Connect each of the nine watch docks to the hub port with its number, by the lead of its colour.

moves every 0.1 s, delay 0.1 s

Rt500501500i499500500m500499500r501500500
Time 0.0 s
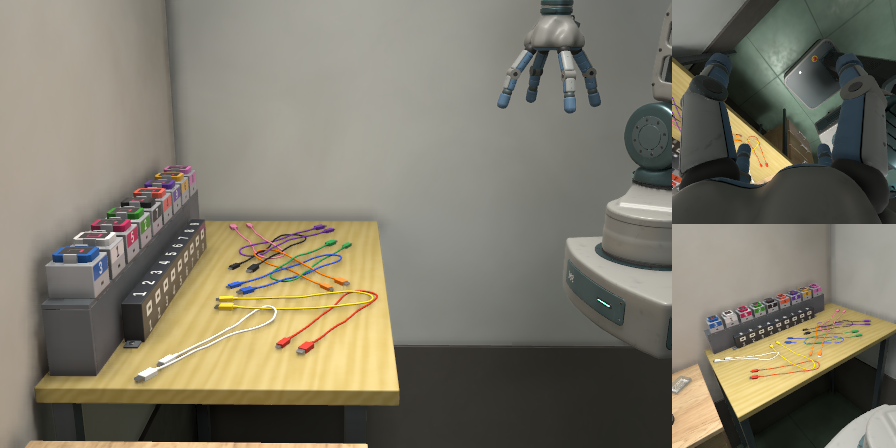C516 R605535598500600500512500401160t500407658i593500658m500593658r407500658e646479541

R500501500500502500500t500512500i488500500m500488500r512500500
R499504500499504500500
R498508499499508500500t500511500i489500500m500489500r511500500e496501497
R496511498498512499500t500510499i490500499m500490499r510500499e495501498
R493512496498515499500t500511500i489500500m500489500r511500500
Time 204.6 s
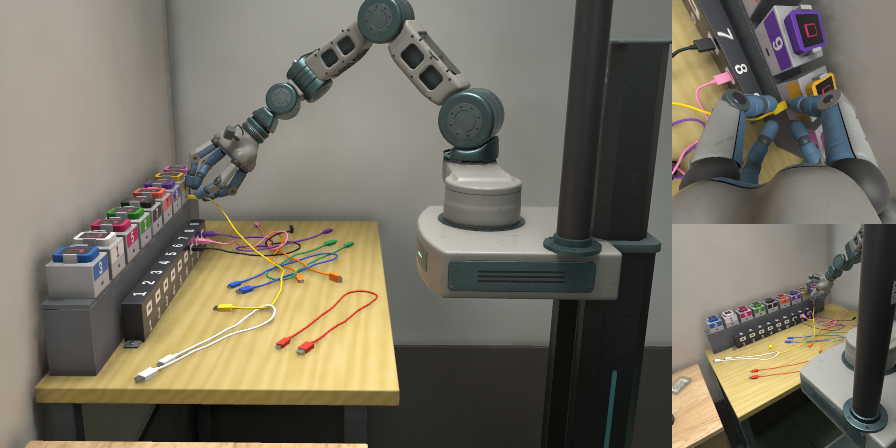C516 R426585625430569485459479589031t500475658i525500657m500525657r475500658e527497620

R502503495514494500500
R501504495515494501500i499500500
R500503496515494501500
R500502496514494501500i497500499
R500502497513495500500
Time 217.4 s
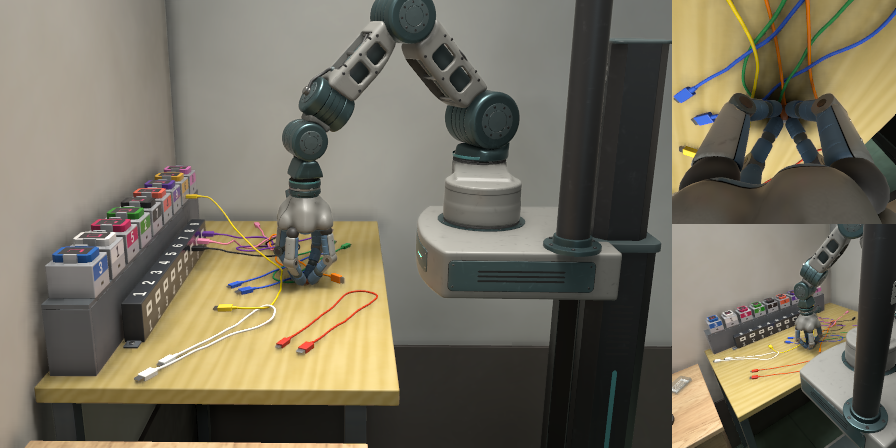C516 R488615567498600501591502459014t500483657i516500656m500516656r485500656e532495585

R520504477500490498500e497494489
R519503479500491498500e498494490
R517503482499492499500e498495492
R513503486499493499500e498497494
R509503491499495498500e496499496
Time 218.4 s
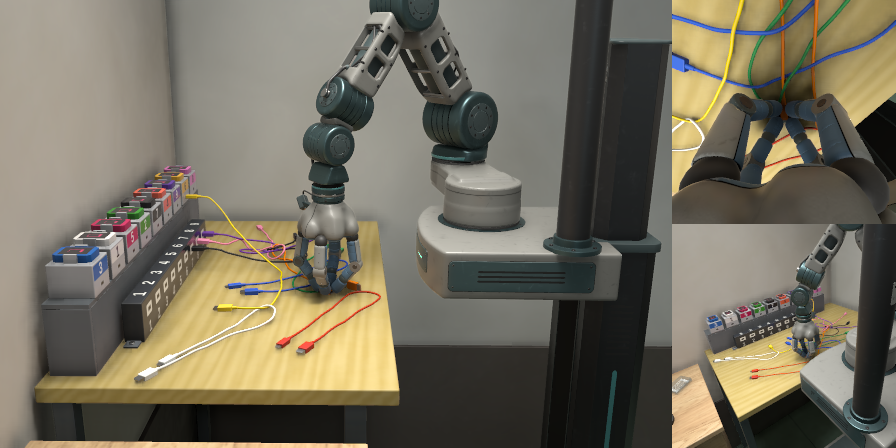C516 R497615557499600500597501475014t500483657i516500656m500516656r485500656e531491580

hold
Rt500503499i495500498m500495498r505500498
Rt500500499i499500499m500499499r500500499
Rt500497501i503500501m500503501r496500501
Rt500496501i504500501m500504501r494500501
R502502499i505500501r494500501
R501501499t500496501m500504501r494500501
R500497499i503500501m500502501r498500501
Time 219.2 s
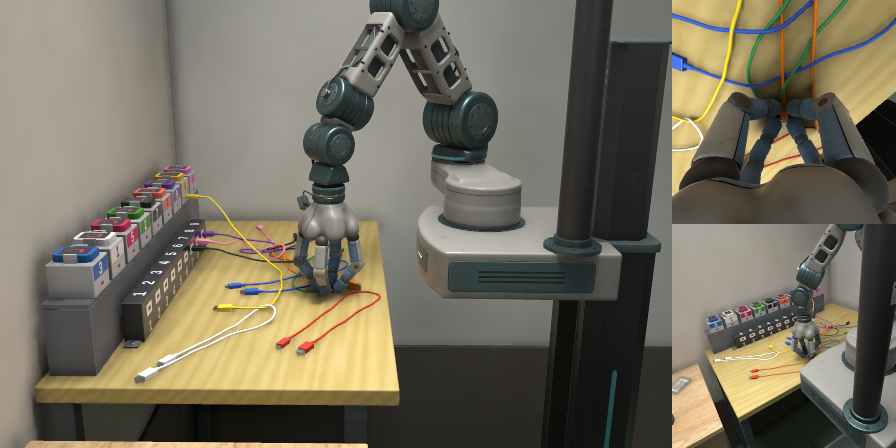C516 R497615557499600500597501475019t500481657i520500657m500520657r480500657e532491581

R500491499t500497501i501500500
R500484500t500499501i499500500r501500500
R500478500t500501500i499500500m500499500
R500476500
R500477500
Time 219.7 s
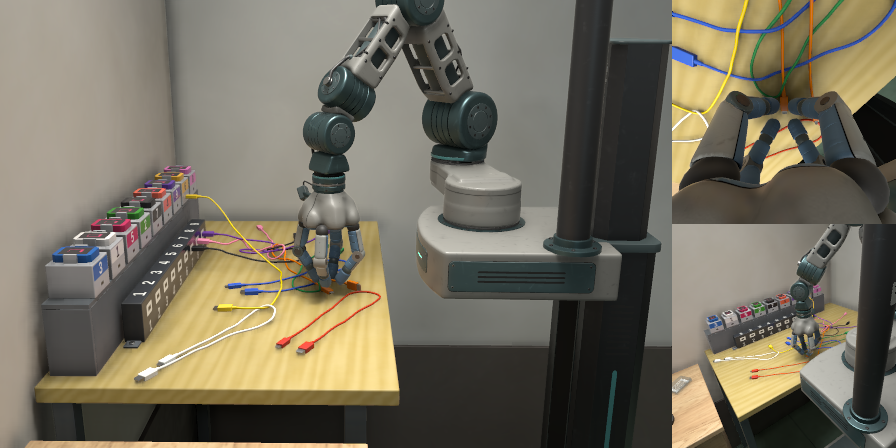C516 R497608556499600500597501476023t500479658i521500657m500521658r479500658e536487584

R500482500
R499489500
R499495500
hold
hold
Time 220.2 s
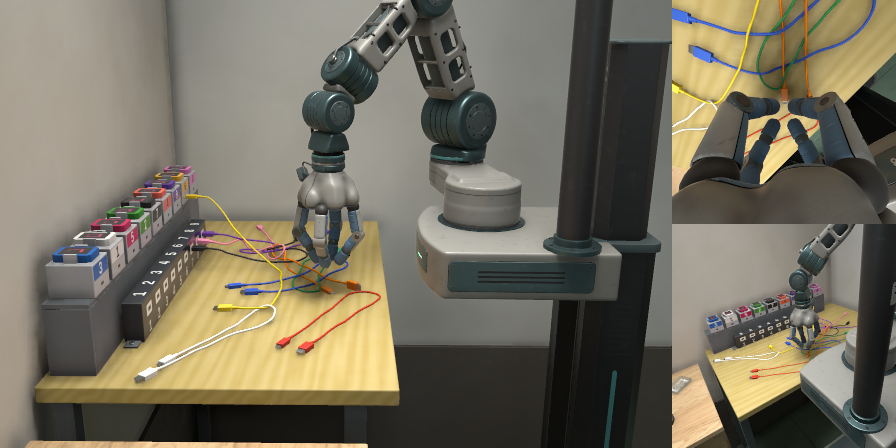C516 R497601557499600500597500476022t500479657i520500657m500520658r479500657e539485586

hold
R500499500500503499500t500502500i497500499m500497499r503500499
R501498500500506499500t500505498i492500497m500492497r508500497
R501497501500509498500t500501499i497500499m500497499r503500499
R501496501501513498500t500499501i501500501m500501501r499500501
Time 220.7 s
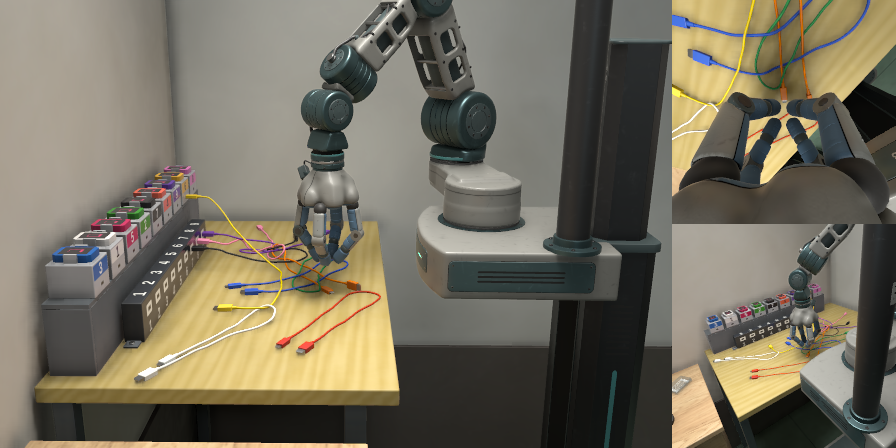C516 R498600557501600500595499468014t500483656i516500656m500516656r484500656e539485587

R499495502501517497500
R498494501500518497500t500499501m500503501
R498495502499519497500
R498496503500520497500i501500500
R497496502500520497500
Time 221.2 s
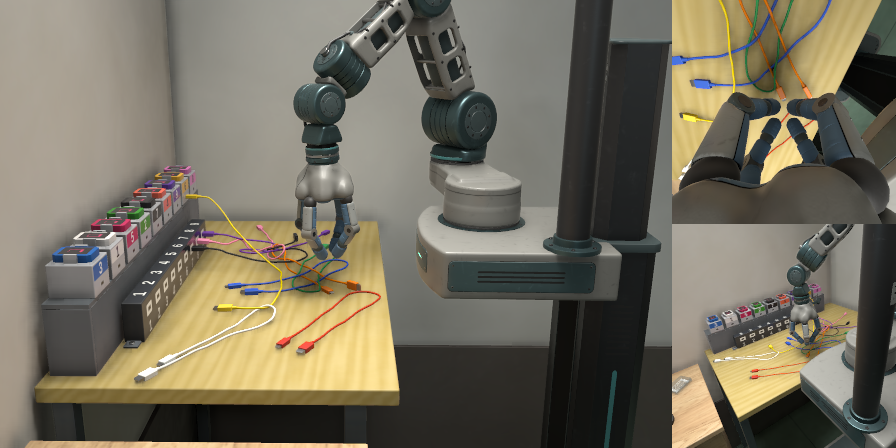C516 R497597558506600499579495439019t500480658i519500658m500519657r481500658e538485588

R497496501499519496500e499504502
R497496502499519496500
R497497503499519497500
R495497502499519497500
R495497502499519497500
